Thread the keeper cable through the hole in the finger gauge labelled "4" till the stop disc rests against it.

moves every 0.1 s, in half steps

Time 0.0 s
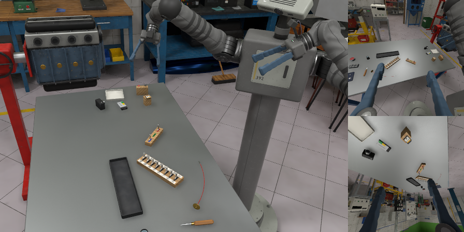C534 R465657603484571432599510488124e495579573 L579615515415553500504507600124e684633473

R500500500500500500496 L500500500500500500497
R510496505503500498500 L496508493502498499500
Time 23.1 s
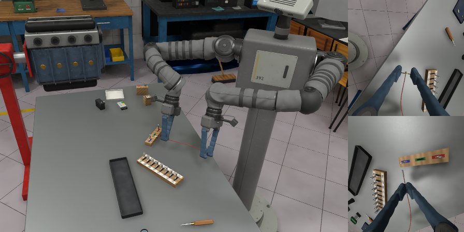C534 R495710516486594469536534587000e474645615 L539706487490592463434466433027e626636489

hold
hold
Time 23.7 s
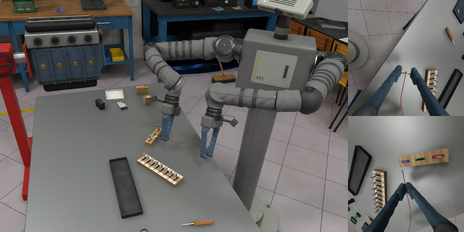C534 R495710516486594469536534587000e474645615 L539706488490592463434466433027e626636489

hold
hold
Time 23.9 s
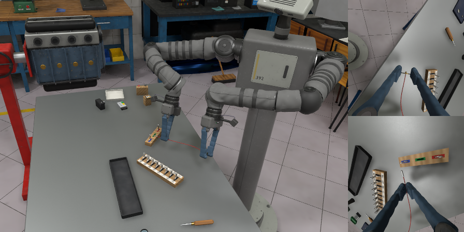C534 R495710516486594469536534587000e474645615 L539706488490592463434466433027e626636489

hold
hold
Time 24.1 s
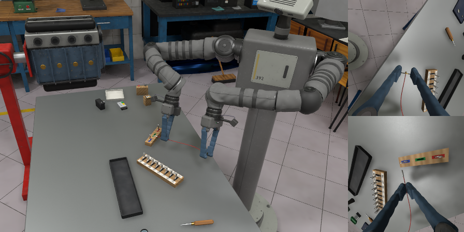C534 R495710516486594469536534587000e474645615 L539706488490592463434466433027e626636489

hold
R494500506 L494502506
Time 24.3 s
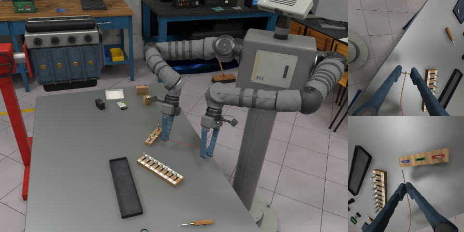C534 R495710516486594469536534587000e474645615 L539706488490592463434466433027e626636489

R489502509 L489504509
R486502511 L486504511
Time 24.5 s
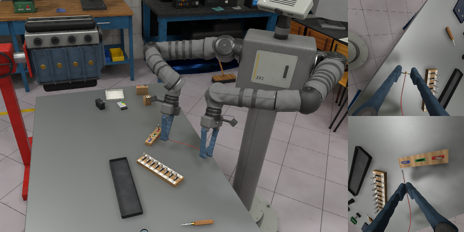C534 R494710517486594469536534587000e474644616 L538707488490592463434466433027e625636490

R485502509 L485502509
R485502507 L485502507
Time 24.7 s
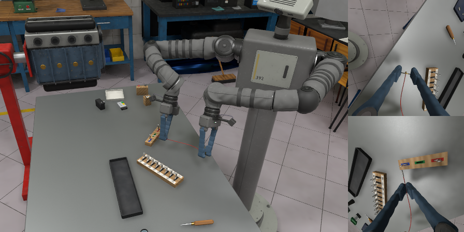C534 R493710518487594469536534587000e474643617 L537707489490592463434466433027e624636491

R484502505 L486500504
R486502504 L486500504
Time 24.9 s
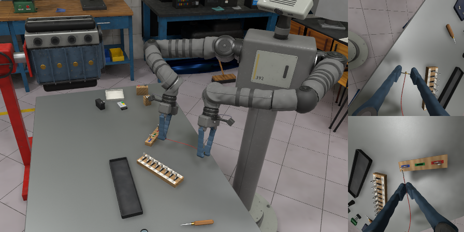C534 R492710518486594469536534587000e474642618 L536707489490592463434466433027e623637492

R486500504 L486500504
R484500505 L483502506
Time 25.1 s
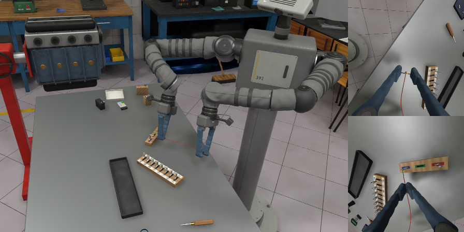C534 R491710518487594469536534587000e474642618 L535707490490592463434466433027e622637493

R480500505 L480502505
R476502507 L476502507
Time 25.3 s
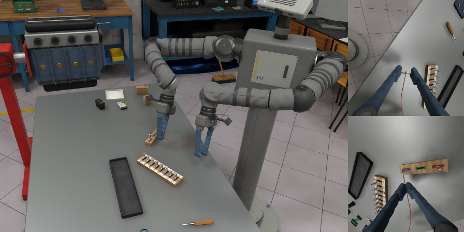C534 R489710519486594469536534587000e474641619 L533707490490592463434466433027e620637494

R475502509 L475500509
R473500510 L473500510498500501500
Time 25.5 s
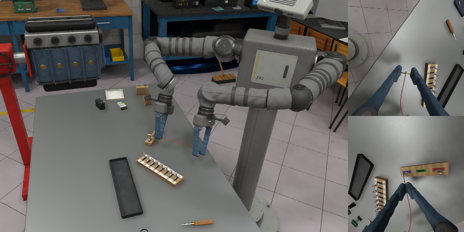C534 R487711520487594469536534587000e474639620 L531707491490592463434466433027e618637495

R475500509 L476500510
R483500506 L483500506
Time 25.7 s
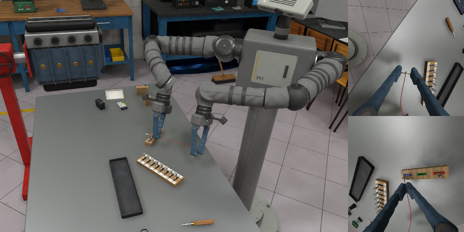C534 R485710520486594469536534587000e474638621 L529707492490592463434466433027e616637497

hold
hold
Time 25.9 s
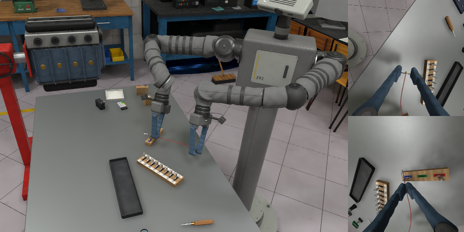C534 R484711521487594469536534587000e474637622 L528707492490592463434466433027e615637498

hold
hold
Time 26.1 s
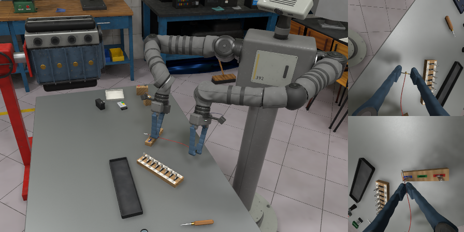C534 R484711521487594469536534587000e474637622 L528707492490592463434465433027e615637498

hold
hold
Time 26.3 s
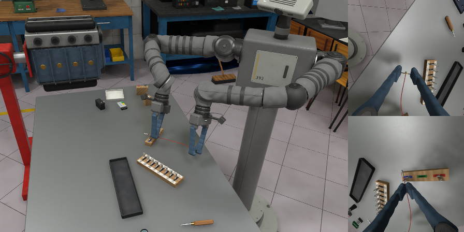C534 R484711521487594469536534587000e474637622 L528707492490592463434465433027e615637498

hold
hold
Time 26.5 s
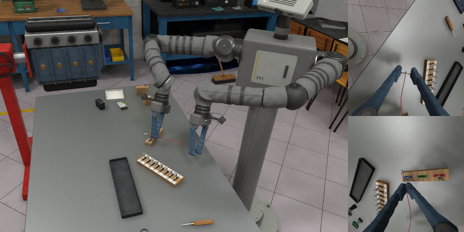C534 R484711521486594469536534587000e474637622 L528707492490592463434465433027e615637498

hold
hold
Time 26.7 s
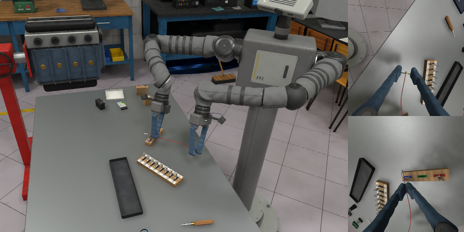C534 R484711521486594469536534587000e474637622 L528707492490592463434465433027e615637498

hold
R500500500500500500529
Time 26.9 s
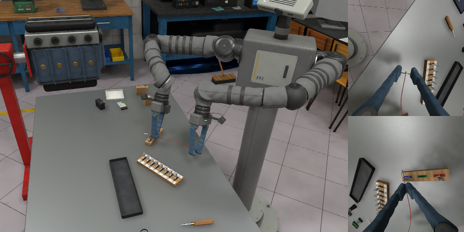C534 R484711521486594469536534587000e474637622 L528707492490592463434465433027e615637498

hold
hold
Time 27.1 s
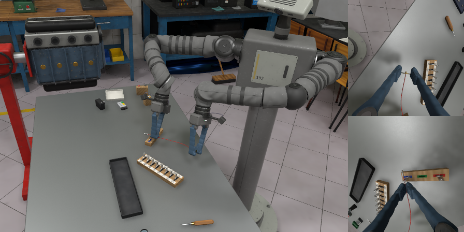C534 R484711521486594469536534587002e474637622 L528707492490592463434465433027e615637498

hold
hold
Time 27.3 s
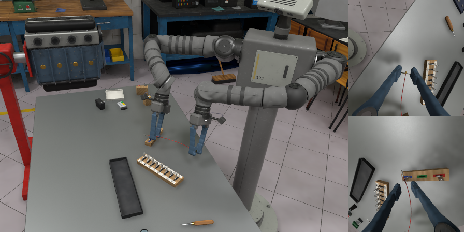C534 R484711521486594469536534587029e474637622 L528707492490592463434465433027e615637498

hold
hold
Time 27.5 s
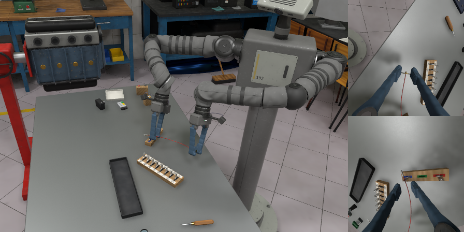C534 R484711521486594469536534587029e474637622 L528707492490592463434465433027e615637498

hold
R489500505
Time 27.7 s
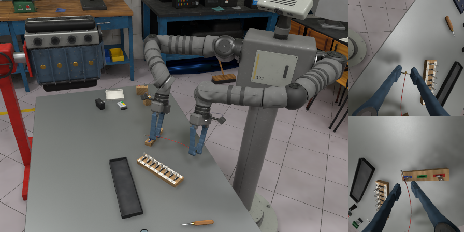C534 R484711521486594469536534587029e474637622 L528707492490592463434465433027e615637498

R475502509
R458504512
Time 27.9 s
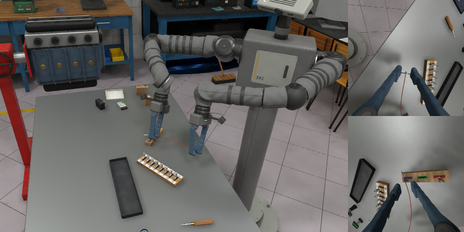C534 R482711521486594469536534587029e475636623 L528707492490592463434465433027e615637498

R447506514
R449504513
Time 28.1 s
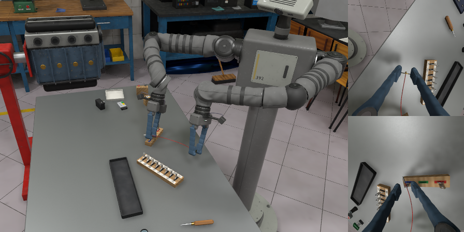C534 R478711522487594469536534587029e475634624 L528707492490592463434465433027e616637498

R456504513
R474502507
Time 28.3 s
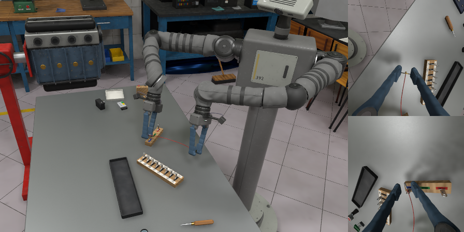C534 R474711523487594469536534587029e475632625 L528707492490592463434465433027e616637498

R486502504
hold
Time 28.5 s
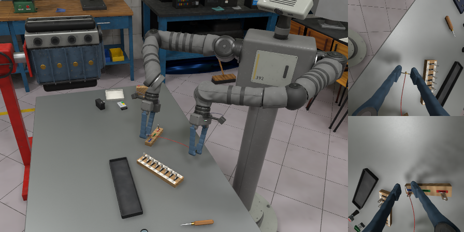C534 R472712524487594469536534587029e475632626 L528707492490592463434465433027e616637498

R498500501500500500470
hold
hold
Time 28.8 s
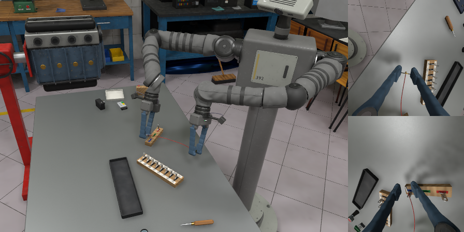C534 R472712524487594469536534587029e475632626 L528707492490592463434465433027e615637498

hold
hold
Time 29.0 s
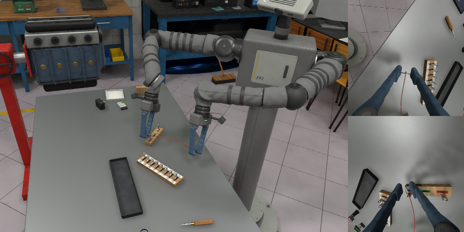C534 R472712524487594469536534587008e475632626 L528707492490592463434465433027e615637498

hold
hold
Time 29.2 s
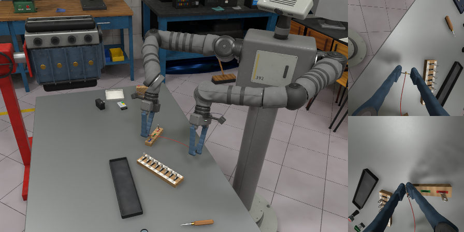C534 R472712524487594469536534587002e475632626 L528707492490592463434465433027e615637498

hold
R497500502 L495506503504498502500
R490500504 L490512506509498506500
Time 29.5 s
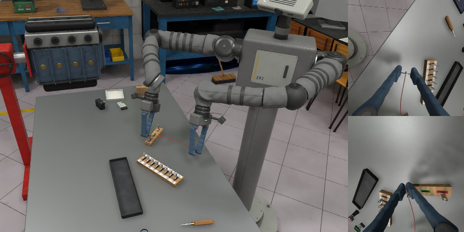C534 R472712524487594469536534587002e475632626 L528707492489592463434466433027e615637498

R481500507 L480524513513500513500
R474500511 L471532518519500519500
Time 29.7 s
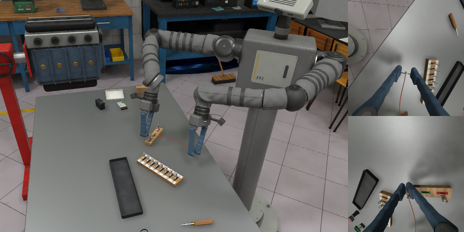C534 R471712524487594469536534587002e475631626 L526709493487593466435466431027e616640498

R469500514 L466538521522500524500e521550489
R467500515 L466540521522500524500e521544489
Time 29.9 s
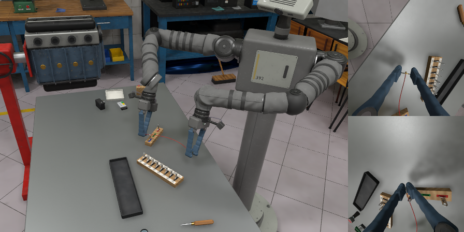C534 R468712526487594469536534587002e476630627 L524712495482594472438467429027e617644497

R471500511 L471534518518500522500e520536490
R479500508 L479526515515502517519
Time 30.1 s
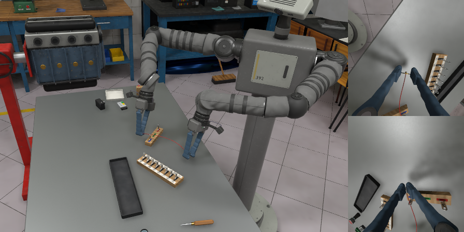C534 R466712527487594469536534587002e476628628 L521715496475594477440467427027e619647496

hold
L495506503505500504500
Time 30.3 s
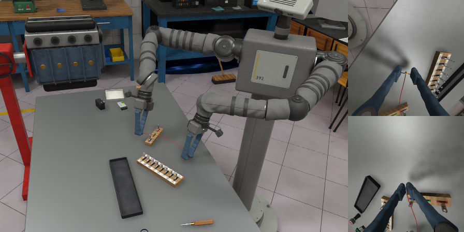C534 R464712527487594469536534587002e476628628 L520717497472594480441467427027e620649496

hold
R498500501
